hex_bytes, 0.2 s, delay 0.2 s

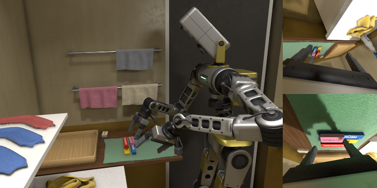R -66 501 1115, -51 85 -10, 37 11 -92, 85. L 21 417 783, -61 70 37, -78 -46 -42, 110. Base. Camera 571, -1 23 97, 100 3 0

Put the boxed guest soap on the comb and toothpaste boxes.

7DA7AC8187F585C667475800800800800800800000800800800
